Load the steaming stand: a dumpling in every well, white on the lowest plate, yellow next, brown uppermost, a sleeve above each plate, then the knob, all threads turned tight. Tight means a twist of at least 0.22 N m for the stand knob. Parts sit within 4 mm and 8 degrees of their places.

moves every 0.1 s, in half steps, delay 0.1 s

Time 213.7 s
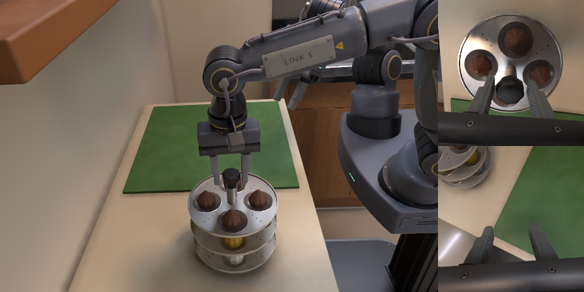C535 R534606448459588477451500587048e600526521 L499613385500600499401500485044e575533382

L502500501502388501500
L502498501500388500500
L502498501500388500500
L502498501500396500500
L502498501500434500500
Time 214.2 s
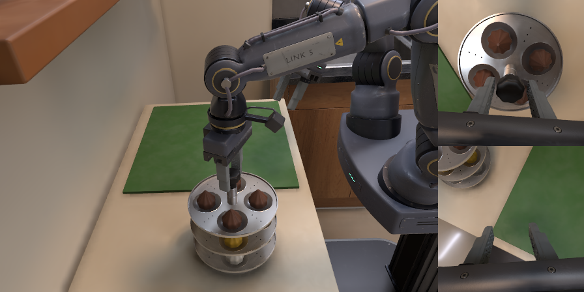C535 R534606448459588477451500587048e601527521 L499613385500600500463500407044e575533386

L502498501500476500500
hold
L504500501500500500460
L504500501500502500460
L502498501500502500460
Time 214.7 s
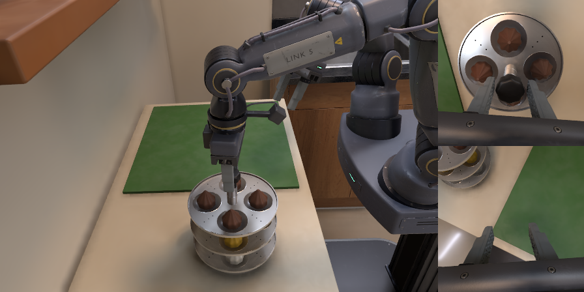C535 R534606448459588477451500587048e601527521 L499613385500600500482500402039e574533388

L502498501500500500460
hold
hold
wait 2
L501498498499546502500
L501498498499592502500
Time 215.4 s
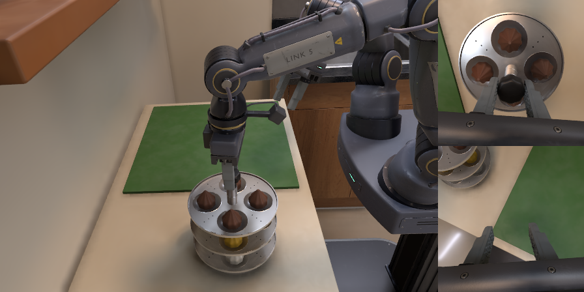C535 R534606448459588477451500587048e601527521 L499613385500600500478500403034e574533388

L501498498499608502500
L501498498497610501500
L501498498497608501500
L501498498499610502500
L501498498499612502500
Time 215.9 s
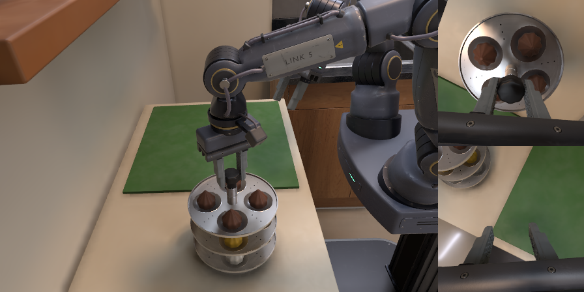C535 R534606448459588477451500587048e601527521 L499613385500600500406500466034e575533383

L501498498499612502500
L501498498499608502500
L501498498499610502500
L501498498499610502500
L501498498499612502500
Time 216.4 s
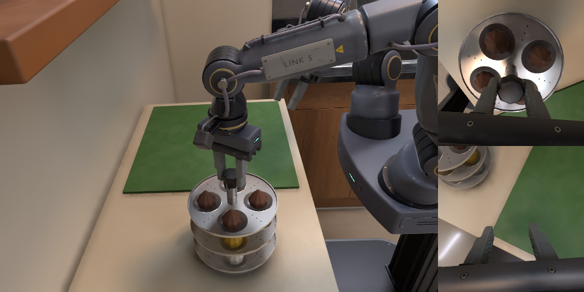C535 R534606448459588477451500587048e601527521 L499613385500600500422500563034e575535379

L501498498499610502500
L501498498499612502500
L501498498500612500500
L500498500500610500500e497508476
L500498500502612501500
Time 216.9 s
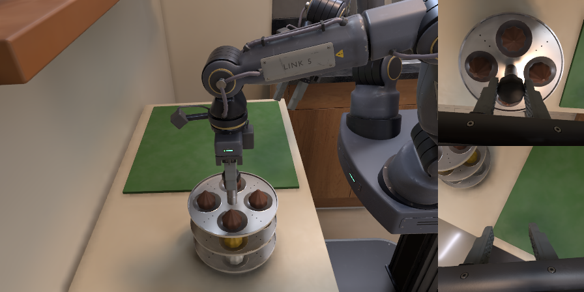C535 R534606448459588477451500587048e601527521 L499613385500600500514500599034e575536375

L500498500502610501500
L500498500500612500500
L500500500500612500500
L500500500502610501500
L500500500500608500500
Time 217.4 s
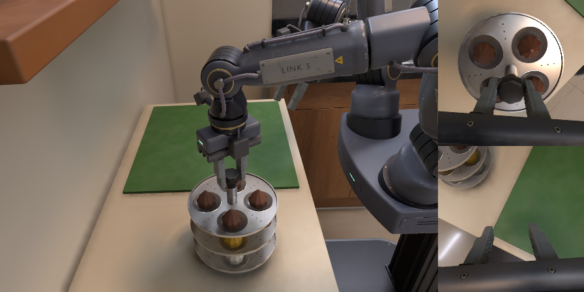C535 R534606448459588477451500587048e600526521 L499614385500600500595500530034e574538369

L500500500500612500500
L500500500500610500500
L500500500500612500500
L503500499500610500500
L503500499500612500500
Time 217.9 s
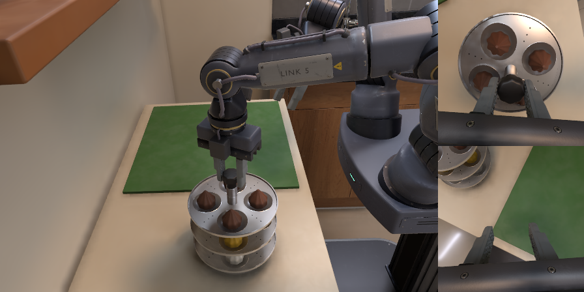C535 R534606448459588477451500587048e600526521 L499614385500600500582500442034e573540366

L503500499499604502500
L504500501500568500500
hold
hold
hold
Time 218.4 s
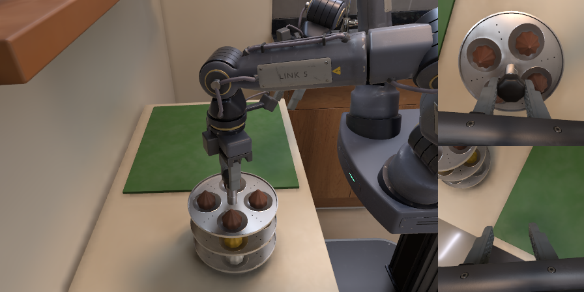C535 R534606448459588477451500587048e601526521 L499614385500600500536500407034e573542363

L504500501500502500521
hold
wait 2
L504498501500502500500
hold
L502488501
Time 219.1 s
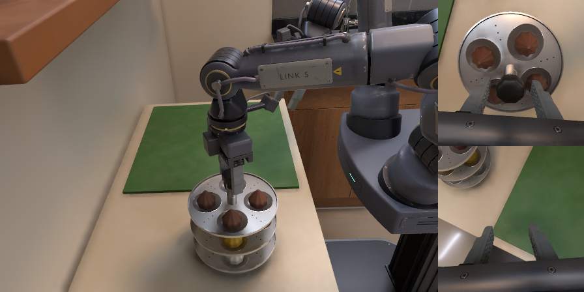C535 R534606448459588477451500587048e600526521 L499614385500600500535500406055e573542363

L504470501
L520456496500494500500
L547448486500486500500
L573454478500476500500
L591468473500468500500
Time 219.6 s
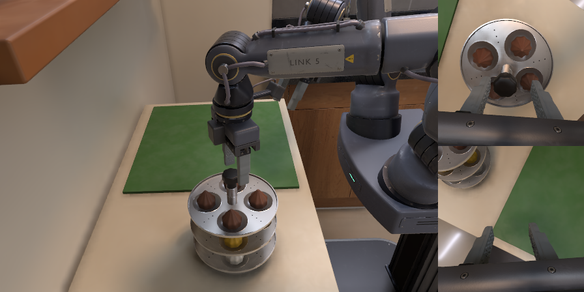C535 R534606448459588477451500587048e600526521 L503606383500600500539500408055e579538363

L596480470500466500500
L593484472500466500500
L577486477498472499500
L551492485499482497500
L528496492501490498500
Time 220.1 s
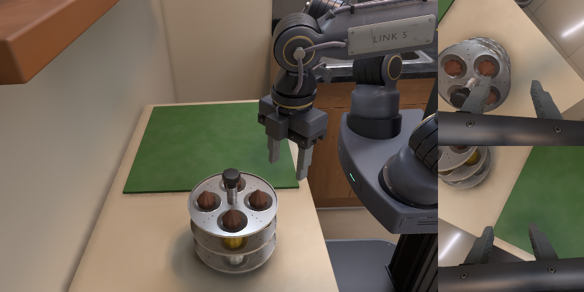C535 R534606448459588477451500587048e600526521 L527600376499600500564500423055e604530368

hold
L504498499
L502498501
hold
hold
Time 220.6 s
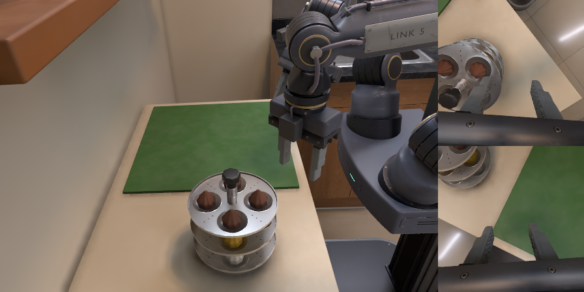C535 R534606448459588477451500587048e600526521 L530600375500600500567500426055e607529369

hold
hold
hold
hold
hold
